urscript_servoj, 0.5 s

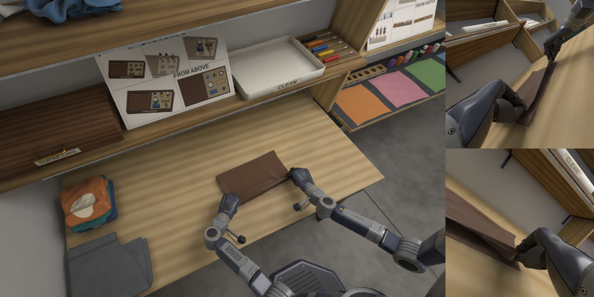R joints -24 5 -4 73 -74 -30 82, 565 -68 29, 57 -3 -82, 82 -4 57, 0, tips 14 47 124, 23 55 127, 4 50 125, -12 47 122, -28 49 109. L joints 39 24 -21 53 85 -68 -100, 557 217 30, 37 -44 -82, -53 63 -57, 0, tips 11 -46 123, 21 -47 125, 2 -52 128, -13 -47 121, -28 -49 109. Torso joints 677. Base. Camera 222 429 1063, 50 -22 -84, -42 -91 -1
servoj([-0.4126, 0.0889, -0.0647, 1.2743, -1.2959, -0.5233, 1.4379]) # right
rq_move(255) # right
set_thumb([0.014, 0.047, 0.124]) # right
set_index([0.023, 0.055, 0.127]) # right
set_middle([0.004, 0.050, 0.125]) # right
set_ring([-0.012, 0.047, 0.122]) # right
set_little([-0.028, 0.049, 0.109]) # right
servoj([0.6759, 0.4115, -0.3594, 0.9191, 1.4759, -1.1943, -1.7405]) # left
rq_move(255) # left
set_thumb([0.011, -0.046, 0.123]) # left
set_index([0.021, -0.047, 0.125]) # left
set_middle([0.002, -0.052, 0.128]) # left
set_ring([-0.013, -0.047, 0.121]) # left
set_little([-0.028, -0.049, 0.109]) # left
set_torso([0.677])
set_base([0.000, 0.000, 0.0000])

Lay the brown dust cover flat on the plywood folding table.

servoj([-0.4132, 0.0862, -0.0658, 1.2713, -1.3035, -0.5232, 1.4484]) # right
set_thumb([0.020, 0.083, 0.103]) # right
set_index([0.018, 0.028, 0.114]) # right
set_middle([0.005, 0.040, 0.120]) # right
servoj([0.6768, 0.4079, -0.3589, 0.9193, 1.4745, -1.1940, -1.7430]) # left
set_thumb([0.021, -0.079, 0.103]) # left
set_index([0.018, -0.027, 0.115]) # left
set_middle([0.005, -0.036, 0.119]) # left
